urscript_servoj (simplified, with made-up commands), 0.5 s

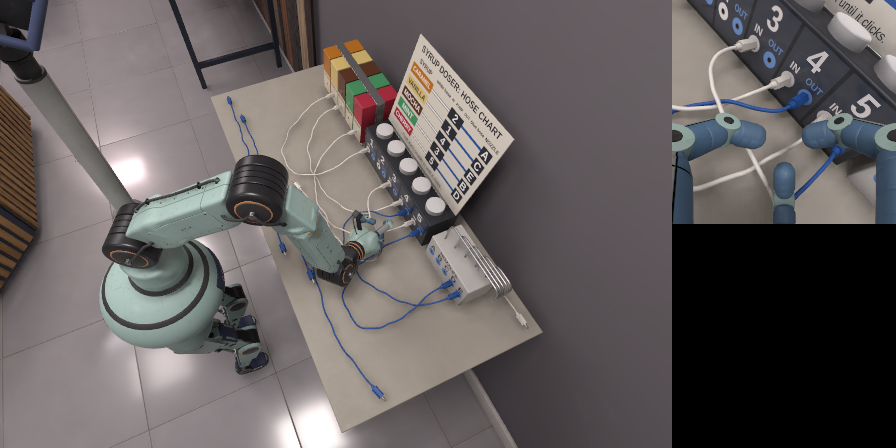R joints 28 47 111 -66 -59 110, 593 -103 87, 79 45 -41, 49 -87 -2, 32, tips 0 -24 133, 21 12 133, -20 12 133. Torso joints 316. Base. Camera 246 -564 1086, 20 45 -87, 91 -40 -1
servoj([0.4851, 0.8278, 1.9358, -1.1484, -1.0363, 1.9190])
rq_move(198)
set_thumb([0.000, -0.024, 0.133])
set_index([0.021, 0.012, 0.133])
set_middle([-0.020, 0.012, 0.133])
set_torso([0.316])
set_base([0.000, 0.000, 0.0000])

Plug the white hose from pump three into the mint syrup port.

servoj([0.4818, 0.7881, 1.8917, -1.5181, -1.0126, 1.9030])
set_index([0.020, 0.011, 0.132])
set_middle([-0.021, 0.012, 0.133])
set_base([0.000, 0.000, 0.0001])
